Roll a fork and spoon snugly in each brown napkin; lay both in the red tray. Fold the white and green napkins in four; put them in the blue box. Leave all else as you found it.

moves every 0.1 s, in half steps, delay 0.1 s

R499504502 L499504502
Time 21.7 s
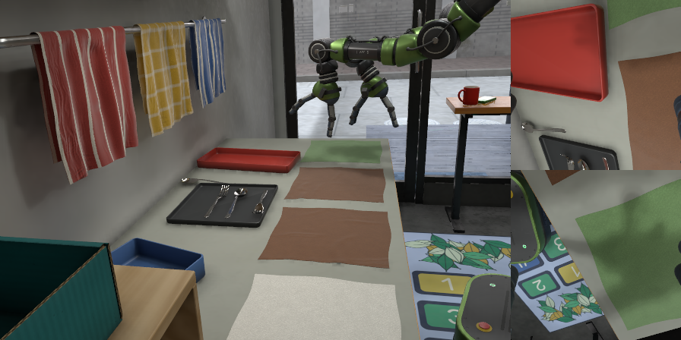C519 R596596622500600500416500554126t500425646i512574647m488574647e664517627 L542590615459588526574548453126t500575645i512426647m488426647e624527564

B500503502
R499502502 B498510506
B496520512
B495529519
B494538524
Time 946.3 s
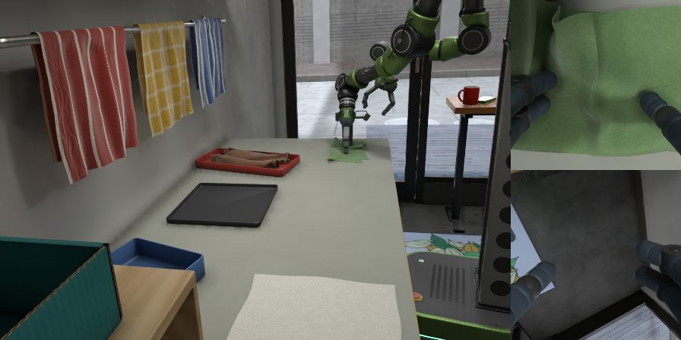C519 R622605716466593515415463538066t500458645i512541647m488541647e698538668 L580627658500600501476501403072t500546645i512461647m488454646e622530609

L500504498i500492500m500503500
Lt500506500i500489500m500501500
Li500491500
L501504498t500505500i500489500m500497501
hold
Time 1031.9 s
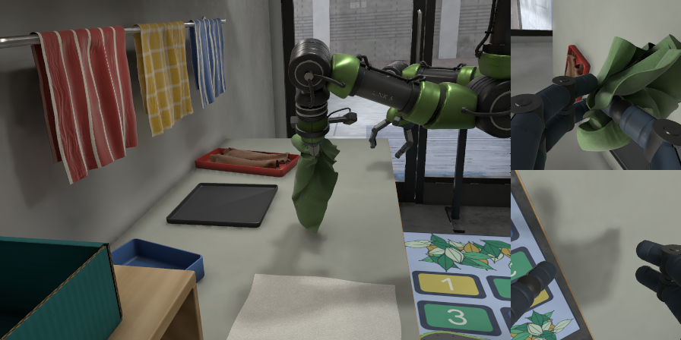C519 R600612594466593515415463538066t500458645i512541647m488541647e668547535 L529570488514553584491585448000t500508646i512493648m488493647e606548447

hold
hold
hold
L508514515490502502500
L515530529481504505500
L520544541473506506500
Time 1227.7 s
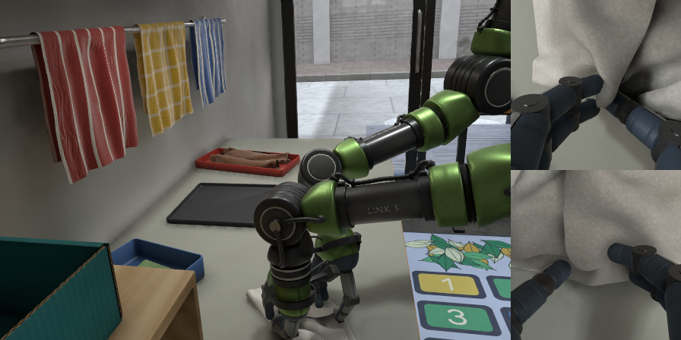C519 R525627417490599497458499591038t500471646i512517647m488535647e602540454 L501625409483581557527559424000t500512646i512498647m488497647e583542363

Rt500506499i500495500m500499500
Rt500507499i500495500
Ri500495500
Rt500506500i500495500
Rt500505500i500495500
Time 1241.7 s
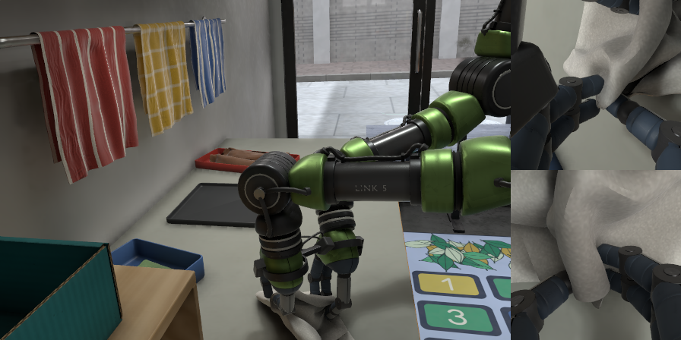C519 R523626413484599498466497594001t500491645i512508647m488509647e604540453 L501614410491582556528556422000t500512645i512498646m488497647e581541363

Rt500505500i500493499m500494500
Rt500506500i500493499m500494500
Rt500502499m500493499
Rt500513494i500489495m500490495
Rt500524487i500480490m500482490
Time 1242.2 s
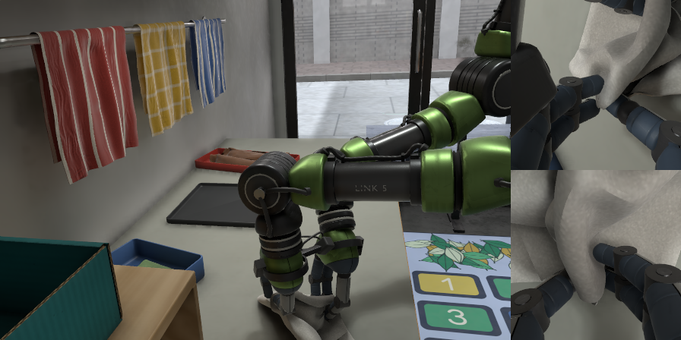C519 R523626413484599498466497594000t500491647i512506649m488505648e604540453 L501614410491582556528556422000t500512645i512498646m488497647e581541363

Rt500531481i500475486m500477487
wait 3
R504498501499500502500
R507492503499498513500
R510486506498496525500
R512480507498494535500
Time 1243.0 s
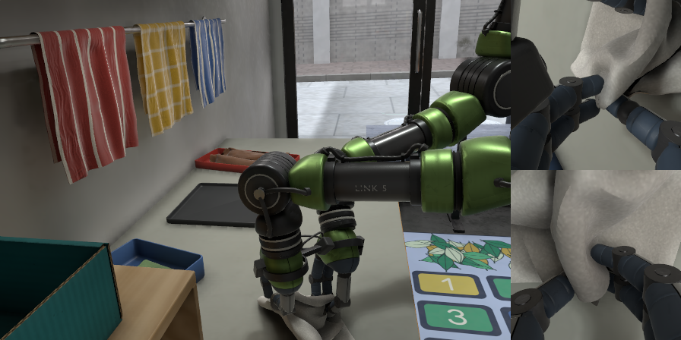C519 R523626413482598497466497594000t500494646i512505648m488505647e606541454 L501614409491582556528556422000t500512645i512498646m488497647e581541363

R512478509499494539500
R512470509502496533500t500528483 L502496500
R509464510507498523500 L502494500
R507460511510500516500 L500492500498500499500
R505460511513500511500 L500492500i500520489
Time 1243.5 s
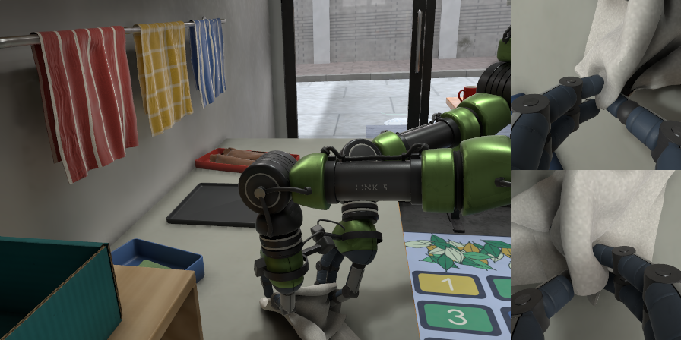C519 R525620415461592497464488593000t500494646i512505648m488505647e620544457 L501613409491582556528556422000t500512645i512498646m488497647e581541363

R507462511513500511500 L500492502
R507460511513500511500 L502490501
R509458510515498511500 L506478501500498498500
R508454508519494510500 L508464498500494498500
R508452508520490508500 L508456498501492498500
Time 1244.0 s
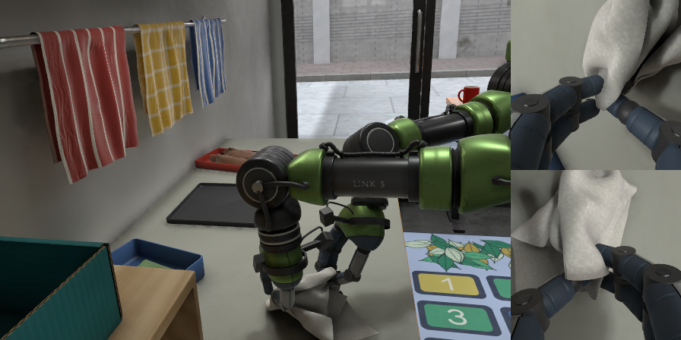C519 R525612418453588505466476591000t500494646i512505648m488505647e626545459 L501611410492583555528555421000t500512645i512498646m488497647e581541363

R508450506522488507500 L508452498501490496500
R506450509522488507500 L508452498503490495500
R506452509520488508500 L510452498503488495500
R507456513518484508500 L512456499503484497500
R508460517514480509500 L516460498504478501500
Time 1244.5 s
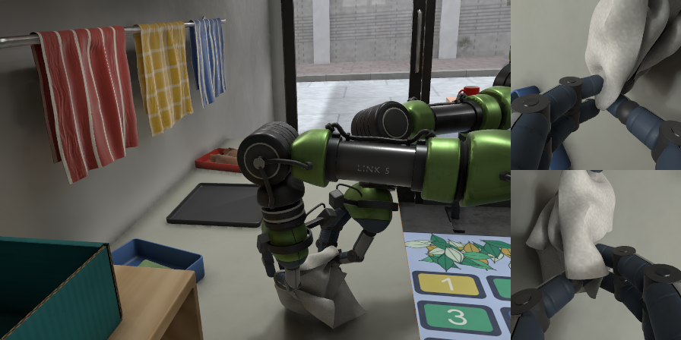C519 R526602419448584514460461583000t500494646i512505648m488504647e628545459 L503602409491583555535555424000t500512645i512498646m488497647e583542363

R509462520514476509500 L519462502505476503500
R509464522512474509500 L521464501505474503500
R509466522512472509500 L521464501507474503500
R507466523512472509500 L521464501507474503500
R507466523512472509500 L521466501507474503500
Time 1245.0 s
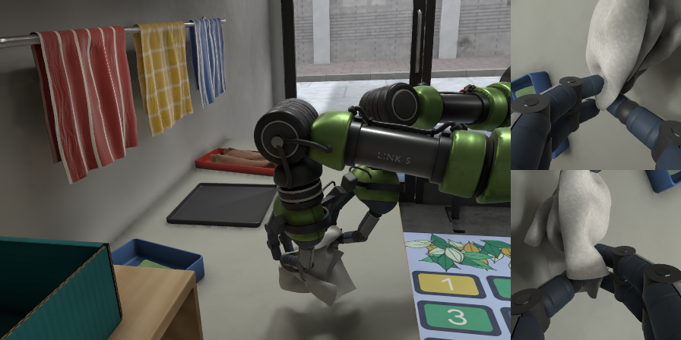C519 R527595423440579513450451571000t500494646i512505648m488504647e632545461 L506594409481581555547557433000t500512645i512498646m488497647e590544360

R507468523512474507500 L519468502505476503500
R506476517510482506500 L515476503504482501500
hold
hold
L502498500
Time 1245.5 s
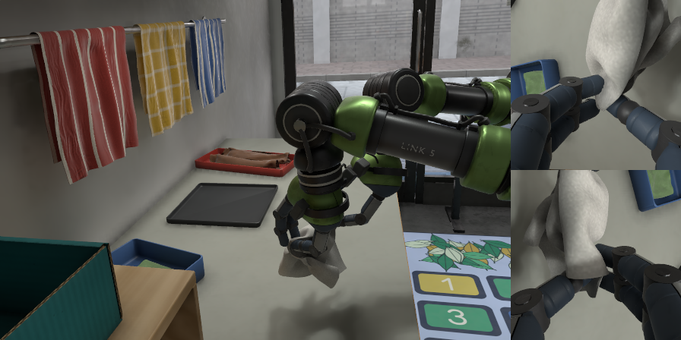C519 R528589427435575509443443559000t500494646i512505648m488504647e635545462 L509588410471579555555560442000t500512645i512498646m488497647e595544359

hold
hold
hold
hold
hold
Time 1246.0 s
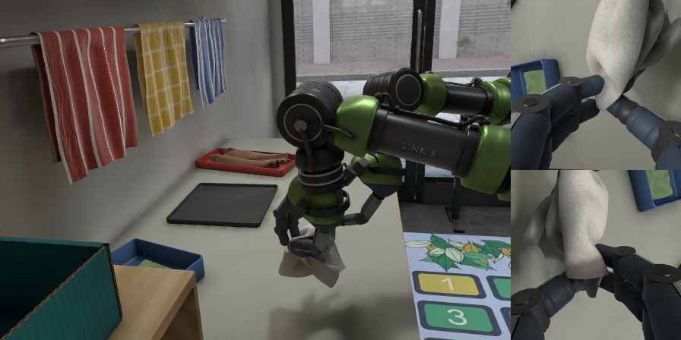C519 R528589427435575509442443559000t500494646i512505648m488504647e635545462 L509588410471579555556560443000t500512645i512498646m488497647e595545358

hold
hold
hold
hold
hold
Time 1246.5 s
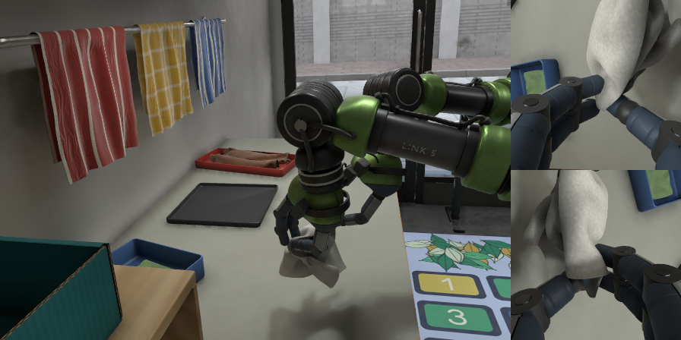C519 R528589427435575509442443559000t500494646i512505648m488504647e635545462 L509588410471579555556560443000t500512645i512498646m488497647e595545358

hold
hold
hold
hold
hold
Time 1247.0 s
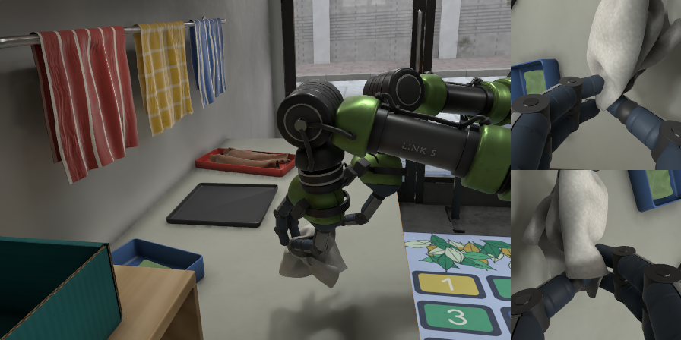C519 R528589427435575509442443559000t500494646i512505648m488504647e635545462 L509588410471579555556560443000t500512645i512498646m488497647e595545358

hold
hold
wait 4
R519504492500492500500 L522504487498492500500
R533508484500486500500 L541508474498486499500
R546512479498482500500 L558512466498482499500
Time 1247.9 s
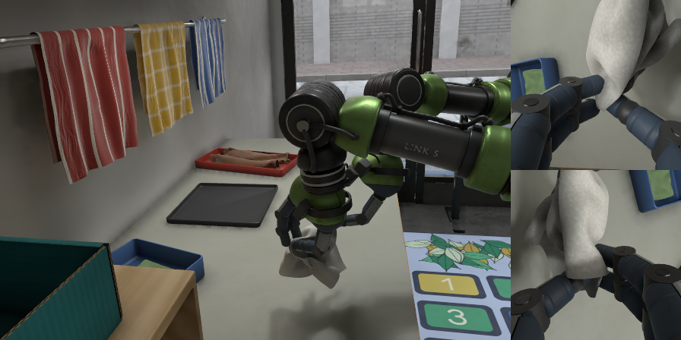C519 R529590426435575508441443557000t500494646i512505648m488504647e635545462 L510589409470579554557560444000t500512645i512498646m488497647e596545358

R550512476498480499500 L563512462497480497500
R552512475498478499500 L565514460497478497500
R550512476500478498500 L563514461497478497500
R550514476500478498500 L563514461497478497500
R546516477500478498500 L559516463497480497500
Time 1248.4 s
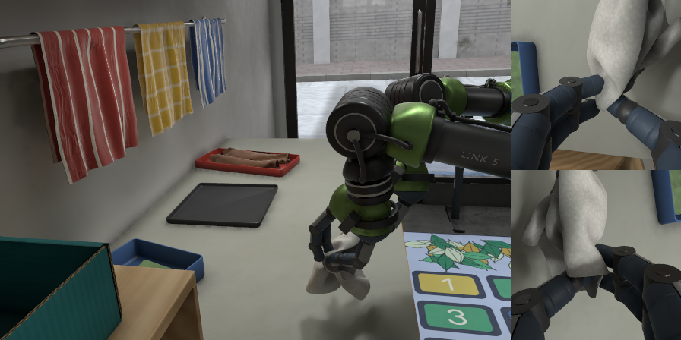C519 R538592421435576498433444549000t500494646i512505648m488504647e641545465 L523592401465581547566557452000t500512645i512498646m488497647e610545353

R534524486497482495500 L543526473494484493500
R518534496494486491500 L525536486494488491500
R503542503493490489500 L509542494493490487500
R493544506493490487500 L500546498493490487500
R488540509493494489500 L491540504493494489500
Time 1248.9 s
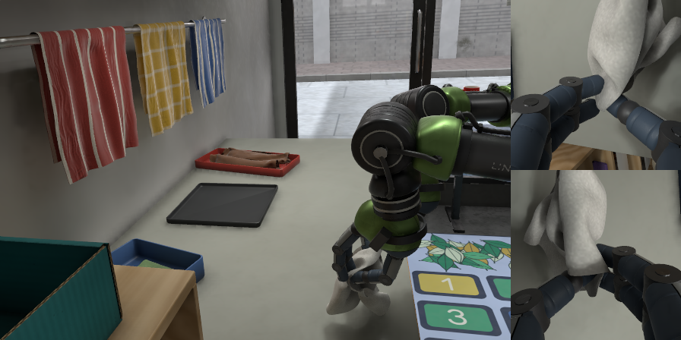C519 R543599419439578488426449543000t500494646i512505648m488504647e644544466 L530598397465584541574552457000t500512645i512498646m488497647e617545350

R482534512493496489500 L485536508493496489500
R480530513494498491500 L480530511494498491500
R478526513494500491500 L478528511494500491500
R479526515496500491500 L476528512494500491500
R477526516496500491500 L476528512494500491500
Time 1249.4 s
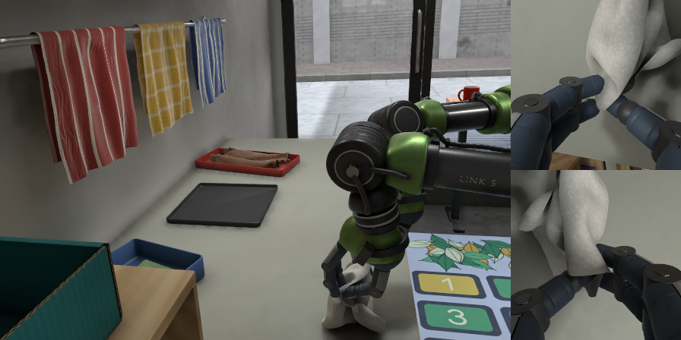C519 R539606420445582483421456543000t500494646i512505648m488504647e638545463 L526605398470588536579544457000t500512645i512499646m488497647e610545353

R474528519496500491500 L473528515494500491500
R471528517493500489500 L469530516494500491500
R470530520493500489500 L467530518493500489500
R468530520493500489500 L467532518493500489500
R468530520495500489500 L465530518493502489500
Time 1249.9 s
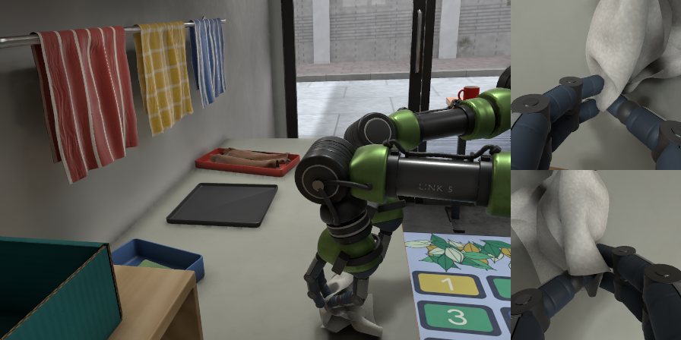C519 R533612424451585480418464544000t500494646i512505648m488504647e630545461 L520612402476592532582537456000t500512645i512498646m488497647e599545357

R468530522496500491500 L465530518493502489500
R468526520496500491500 L467528518496500491500
R468524520496502493500 L469526516496500493500
R470522520497502495500 L469524516497500495500
R470522520497500495500 L469522516497500495500
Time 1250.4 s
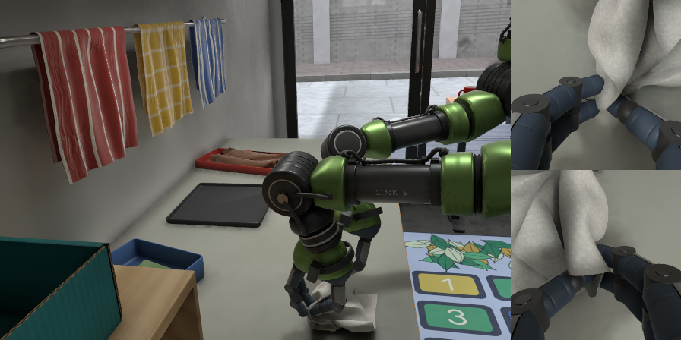C519 R527619427457587477416471546000t500494646i512505648m488505647e620544460 L514618405483594529584530454000t500512645i512498646m488497647e587543363

R470522520497500495500 L469522518497500495500
R468520520 L469520518
R466516522 L465516518
R466510520500500498500 L463512519498500499500
R466508522 L463508519
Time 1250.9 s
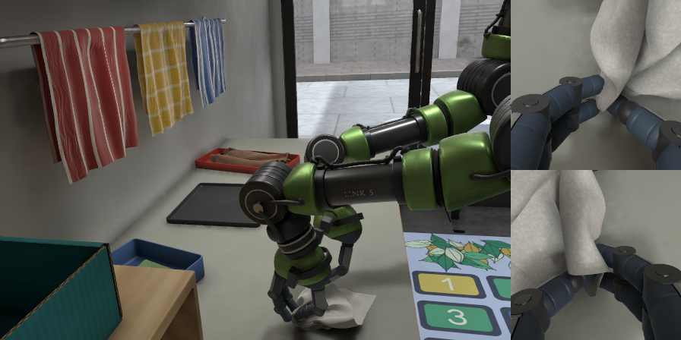C519 R520623431460588475415474546000t500494646i512505648m488505647e610543459 L507623409486595528585526454000t500512645i512498646m488497647e577540367

R466504522 L465506518
R475502516 L477502514
L487500507
hold
hold
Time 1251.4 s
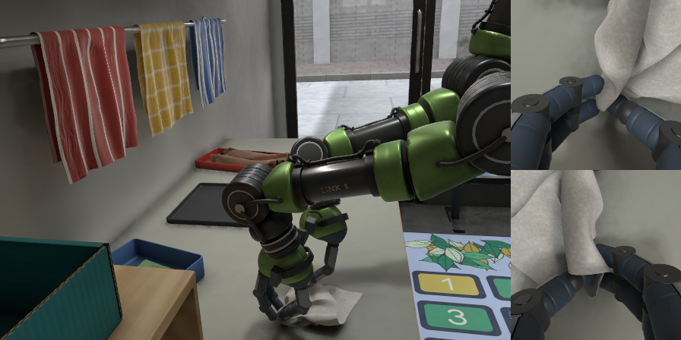C519 R515624434460588475415475546000t500494646i512505648m488505647e603540460 L501624412486595527585526454000t500512645i512498646m488497647e568536371

hold
Lt500474486
Lt500483491i500509494m500512492
L498498500t500502498i500489499m500491498
Lt500515500i500482500m500483499
Lt500519501i500474501m500476500
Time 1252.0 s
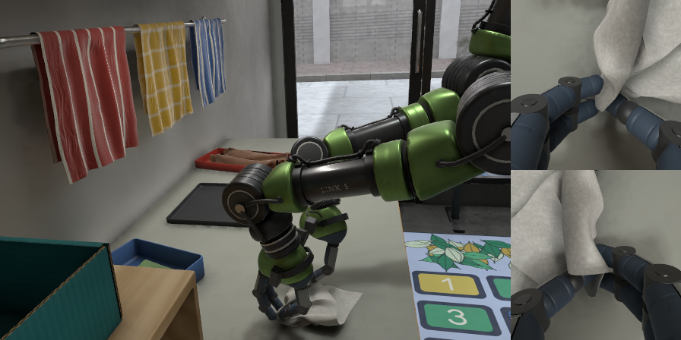C519 R515624434460588475415475546000t500494646i512505648m488504647e603540460 L501624412486595527585526454000t500512644i512497646m488495647e568535371

L502498500t500517502i500478501m500479501
L502498500t500508501i500487501m500488501
Lt500502500i500496500m500496500
hold
Lt500499500
L500498500
hold
L498498499
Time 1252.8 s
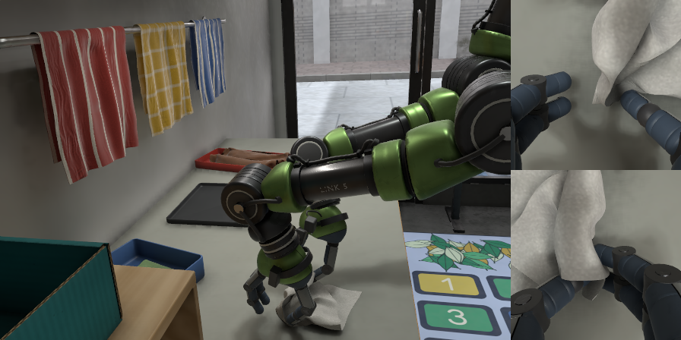C519 R515624434460588475415475546000t500494646i512505648m488504647e603540460 L501624412486595527585526454040t500529645i512472647m488472647e568535372

L496498491
L492496481
L488496474
L487494472
L487494470
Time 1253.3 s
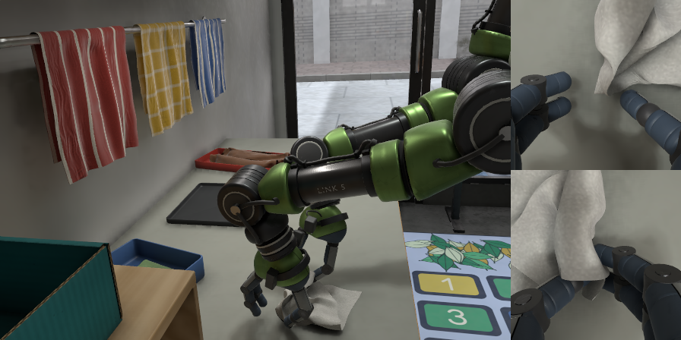C519 R514624434460588475415475546000t500494646i512505648m488504647e603540460 L499624409486595527585526454040t500529646i512472647m488472647e567535371

L489492472t500504500i500496500m500496500
L501484477500500502500t500513500i500488500m500487500
L515474484i500487500
L524466488503500503500i500490500
L528462489503500503500
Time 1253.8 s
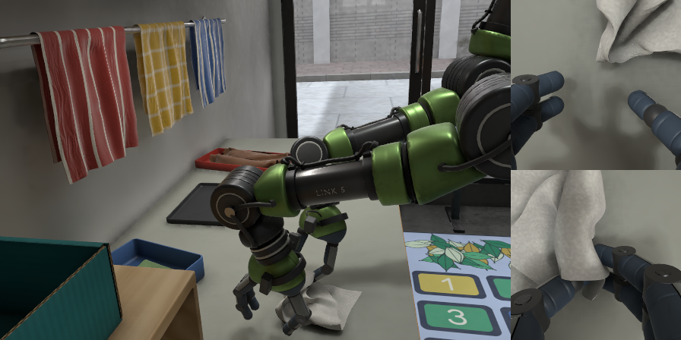C519 R514624434460588475415475546000t500494646i512505648m488504647e603540460 L498622404485595527585526454057t500538646i512464647m488464647e568536368

L529460491503500503500
L531462491503500503500
L535464494505502503500
L542466494507502504500
L545468498509502504500
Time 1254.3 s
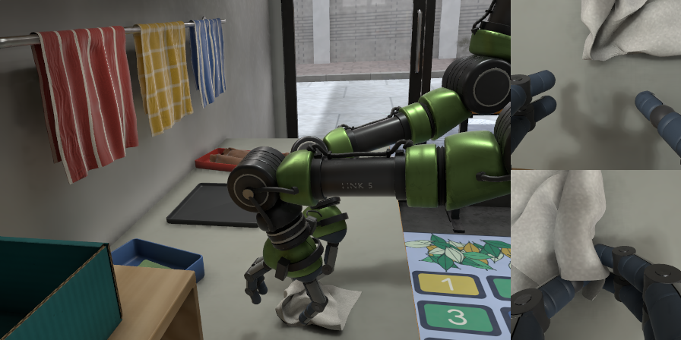C519 R515624434460588475415475546000t500494646i512505648m488504647e603540460 L504614402483594530584529454065t500542646i512459647m488460647e578540364

L547470497509502504500
L547470497511502504500
L545470498511504504500
L533478498
hold
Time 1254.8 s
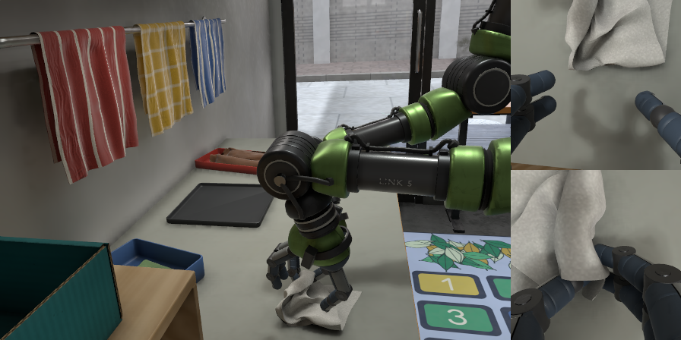C519 R515624434460588475415475546000t500494646i512505648m488504647e603540460 L512608402481592535582534455065t500542646i512459647m488460647e590544360

hold
hold
hold
L507506511507502494500t500497500i500502500m500502500
L511510522512504489500t500493500i500505500m500505500
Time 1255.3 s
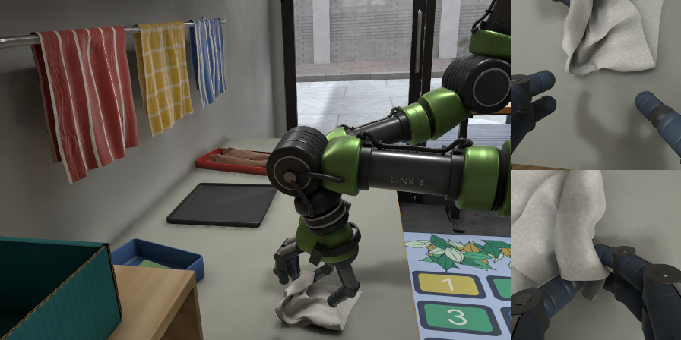C519 R514624434460588475415475546000t500494646i512505648m488504647e603540460 L515606402481591538582536455065t500542646i512459647m488460647e592544359

L514516532517508484500t500498500i500502500m500501500
L515516536519508483500t500492499i500507499m500507499
L515518536521510483500t500499500i500503500m500503500
L517516535521508483500t500495500i500504500m500504500
L517516535521508483500t500499500
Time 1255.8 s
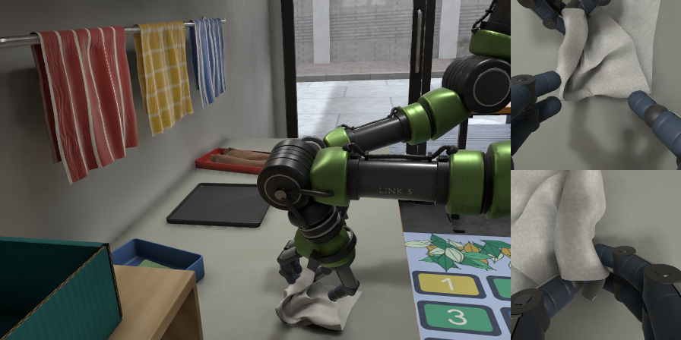C519 R514624434460588475415475546000t500494646i512505648m488504647e603540460 L517609408492587548583533455053t500535645i512465646m488465646e588543361

L517516535519508483500t500495500i500503500m500503500
L512512524514506489500t500501500i500501500m500501500
Lt500501500
L503500505
hold
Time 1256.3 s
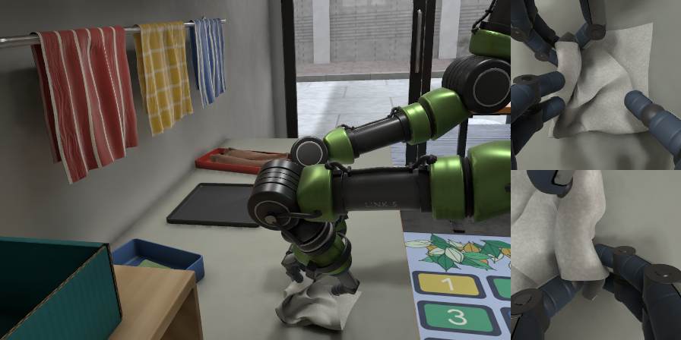C519 R514624434460588475415475546000t500494646i512505648m488504647e603540460 L520612414503582558584529454048t500533645i512467646m488467647e583542362

hold
hold
L487502499495498505500t500498500i500502500m500502500
L475506498488496511500t500494499i500504499m500504499
L464508496485494514500t500498500i500501500m500502500
L458510498483492516500t500495499i500504499m500505499
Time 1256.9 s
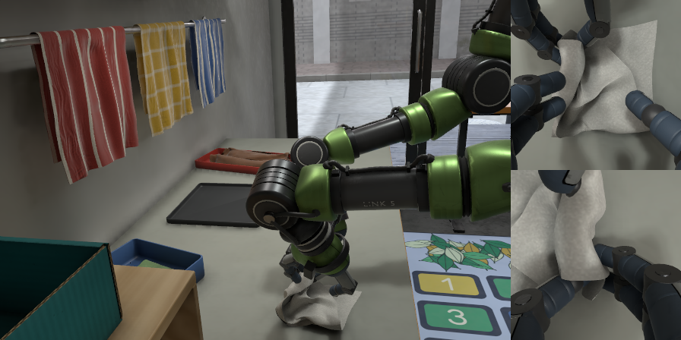C519 R515624434460588475415475546000t500494646i512505648m488504647e603540460 L518613414501583556584530454047t500532645i512468646m488468647e582542363

L454516498479492515500t500499500i500500501m500501500
L453522501477492514500t500500501i500502501
L451528501474490512500t500498500i500501500m500501500
L453528501476490512500t500501501i500501500m500500501
L467520500481494508500
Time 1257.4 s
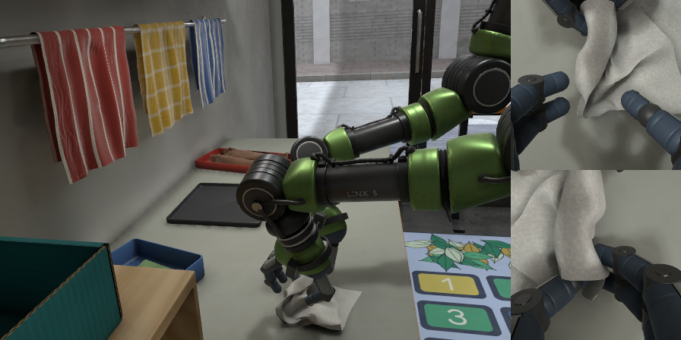C519 R514624434460588475415475546000t500494646i512505648m488504647e603540460 L508617414490590543583532454042t500530645i512470647m488471646e577540366

hold
hold
L502498500
hold
hold
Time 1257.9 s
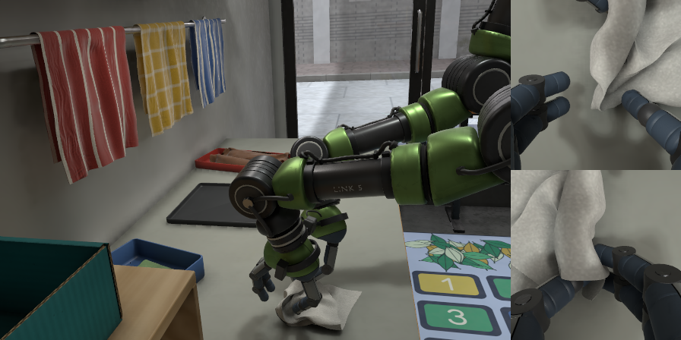C519 R514624434460588475415475546000t500494646i512505648m488504647e603540460 L504620414485592536583531454042t500530646i512471646m488471647e574538368

L502502500498498500500t500497499i500501500m500502499
L502506501t500493498i500504499m500505499
L504510501496498501500t500498500i500501500m500501500
L504510501t500493498i500505499m500505499
L504510499496500499500t500499501i500502501m500502501
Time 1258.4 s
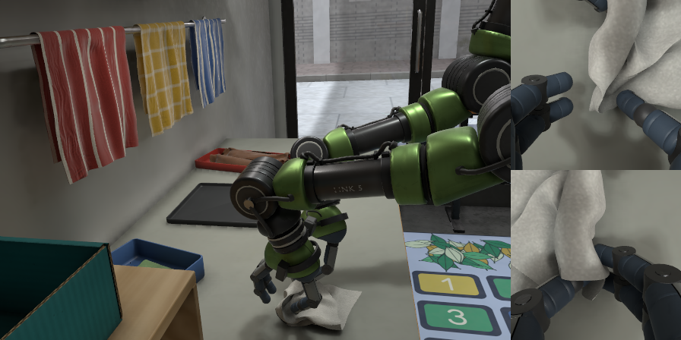C519 R514624434460588475415475546000t500494646i512505648m488504647e603540460 L504621414485593534584530454036t500526645i512473646m488474646e573538369

L504508499496500499500t500496500i500504500m500504500
L502508500t500498501i500504500m500504500
L502506501496498501500t500496500i500505500m500505500
L502504501t500496500m500505500
L502504501t500496500i500504500m500504500
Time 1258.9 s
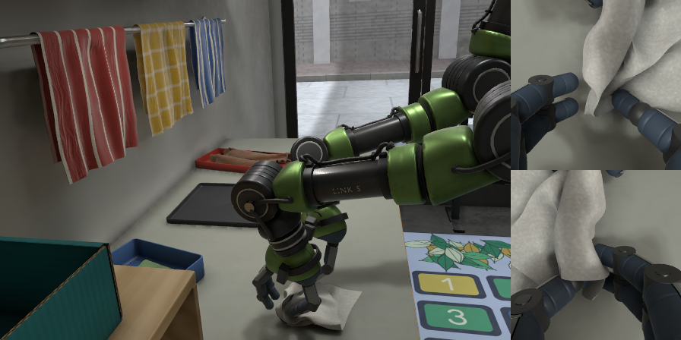C519 R514624434460588475415475546000t500494646i512505648m488504647e603540460 L504623414485594531584529454025t500521645i512478646m488479646e572538370

L502504500499500502500t500496500i500504500m500505500
L502504500t500496500i500504500m500505500
Li500504500
Li500501500m500502500
Lt500491497i500507498m500507498
Lt500484493i500512495m500513495
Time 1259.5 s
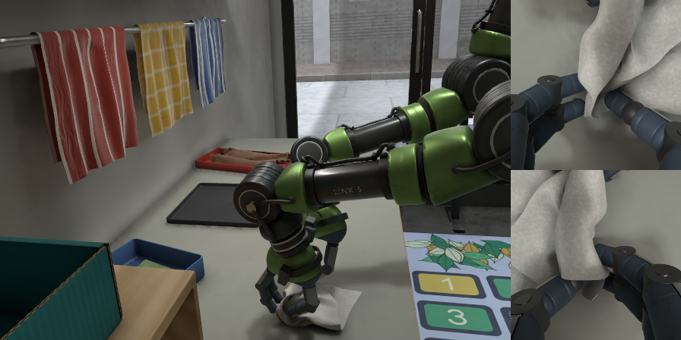C519 R515624434460588475415475546000t500494646i512505648m488504647e603540460 L504624414484594531584529454014t500516645i512484646m488486647e573538370

Lt500482491i500515494m500515494
Lt500483491i500515494m500515493
Lt500486493i500512496
Lt500484492i500512495m500515494
Lt500483491i500513494m500515493
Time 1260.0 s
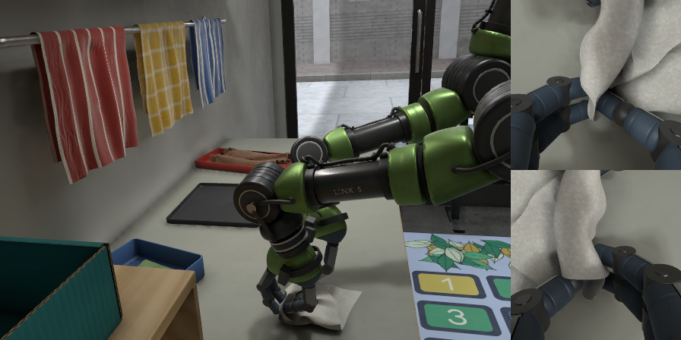C519 R514624434460588475415475546000t500494646i512505648m488504647e603540460 L504624414484594531584529454000t500507642i512492644m488492645e573538370

Li500513494
Lm500516493
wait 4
R506486499501500504500 L501486498500498502500
R509472496504500507500 L501474498499498504500
R513464493504500509500 L503464497499498506500
R515458492507500511500 L505458497499500506500
R515452494507500513500 L507452494504500509500
R515446494508500515500 L510446491505500513500
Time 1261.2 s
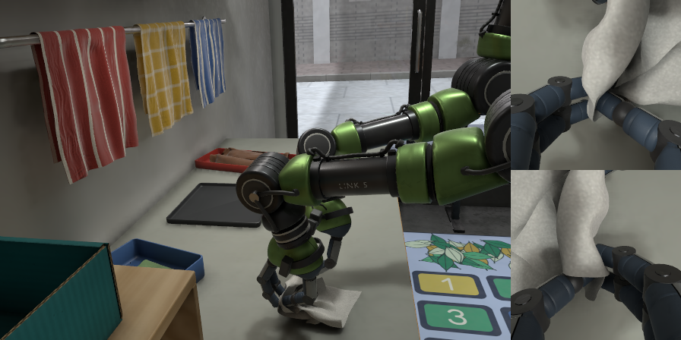C519 R516619434456587477416470546000t500494646i512505648m488504647e609542460 L504619413481593530583532454000t500507642i512492644m488492645e576539369

R515442494508500517500 L512442489508500515500
R515440494508500517500 L514440489508500517500
R514438497508500517500 L510438491508500517500
R512436497510500516500 L509436494508500517500t500483491
R510434500510500516500 L505432495508500517500
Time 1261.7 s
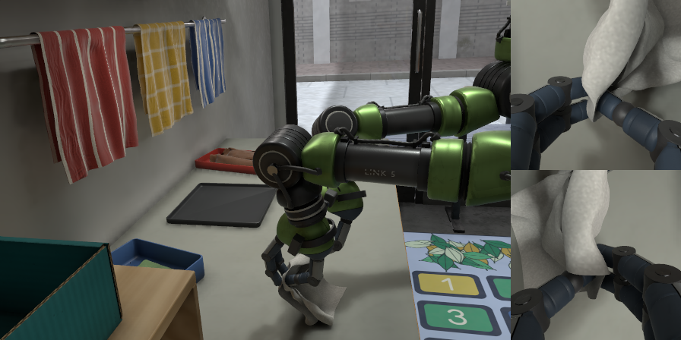C519 R518608433447583482420458544000t500494646i512505648m488505647e619544460 L506607412472589535579542456000t500506642i512492644m488492645e586543364

R508434500508500515500 L505434495510500516500
R502442501508500515500 L501442498508500515500i500513494m500516492
R499452504507500513500 L498452500507500513500
R497458505507500511500 L495460503507500511500
R495462505505500511500 L493462504507500511500
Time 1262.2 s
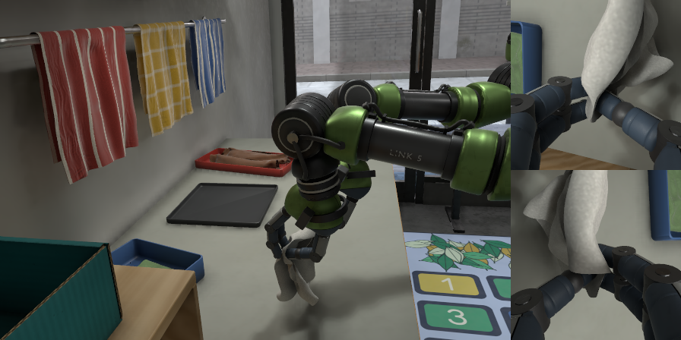C519 R519595433439578487425448541000t500494646i512505648m488504647e625545460 L506595411463584540574553459000t500506642i512492644m488492645e593544360

R495464505505500511500 L493462504507500511500
R497466505505500511500 L493464504505500511500
R499474504 L496474501504500507500
hold
hold
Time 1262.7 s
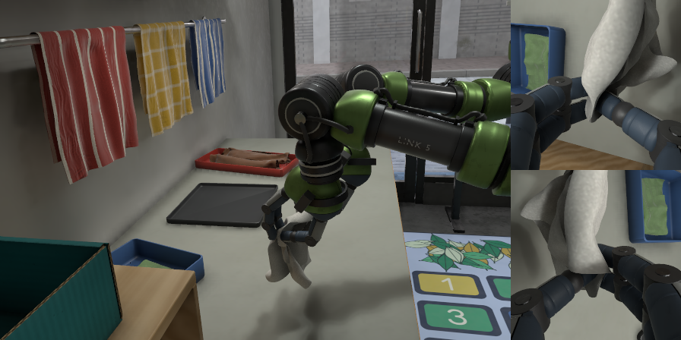C519 R517588433433574490429441539000t500494646i512505648m488504647e627545460 L505587412457579543570560461000t500506642i512492644m488492645e595544359

hold
hold
hold
hold
hold
